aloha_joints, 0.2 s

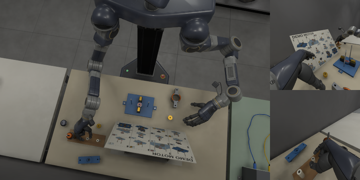R joints 33 31 -43 93 -6 -72 87, 626 -250 934, 54 31 -79, 50 -86 0, 16, tips 15 25 124, 15 68 126, 6 44 74, -10 40 66, -21 39 60. L joints 104 63 -86 104 119 -63 -27, 396 285 1013, 6 -62 -78, -88 33 -33, 96, tips 15 12 123, 21 -106 124, 4 -106 125, -13 -107 122, -28 -104 102. Torso joints 589. Base. Camera 603 33 2010, -27 -6 -96, -18 98 -1
[1.821, 1.091, -1.503, 1.819, 2.078, -1.099, -0.475, 1.00, 0.015, 0.012, 0.123, 0.021, -0.106, 0.124, 0.004, -0.106, 0.125, -0.013, -0.107, 0.122, -0.028, -0.104, 0.102, 0.584, 0.549, -0.758, 1.615, -0.099, -1.251, 1.515, 0.16, 0.015, 0.025, 0.124, 0.015, 0.068, 0.126, 0.006, 0.044, 0.074, -0.010, 0.040, 0.066, -0.021, 0.039, 0.060, 0.589, 0.000, 0.000, 0.000]

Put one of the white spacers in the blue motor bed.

[1.822, 1.091, -1.503, 1.820, 2.078, -1.100, -0.475, 1.00, 0.015, 0.012, 0.123, 0.021, -0.106, 0.124, 0.004, -0.106, 0.125, -0.013, -0.107, 0.122, -0.028, -0.104, 0.102, 0.586, 0.529, -0.761, 1.600, -0.114, -1.220, 1.520, 0.17, 0.016, 0.025, 0.125, 0.015, 0.069, 0.126, 0.006, 0.044, 0.075, -0.010, 0.040, 0.066, -0.021, 0.039, 0.059, 0.589, 0.000, 0.000, 0.000]
